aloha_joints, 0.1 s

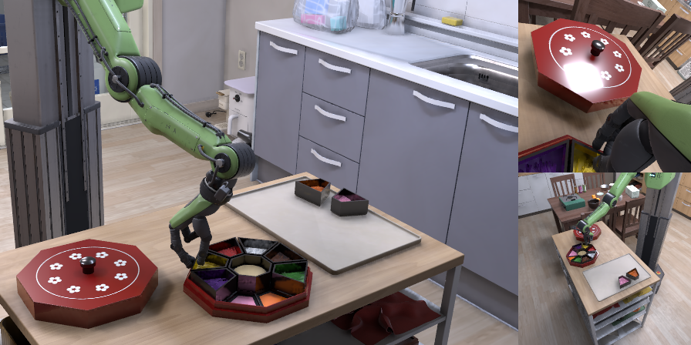R joints 38 15 36 -97 160, 495 -362 45, 21 -3 -98, -97 -16 -20, 6, tips 15 35 124, 25 55 126, 7 56 124, -10 43 56. Torso joints 875. Base. Camera 1084 -1505 788, -34 85 -39, 92 39 5
[0.662, 0.265, 0.621, -1.699, 2.796, 0.06, 0.015, 0.035, 0.124, 0.025, 0.055, 0.126, 0.007, 0.056, 0.124, -0.010, 0.043, 0.056, 0.875, 0.000, 0.000, 0.000]

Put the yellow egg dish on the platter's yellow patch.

[0.661, 0.266, 0.621, -1.699, 2.795, 0.18, 0.015, 0.031, 0.124, 0.025, 0.062, 0.126, 0.007, 0.064, 0.125, -0.010, 0.040, 0.061, 0.875, 0.000, 0.000, 0.000]
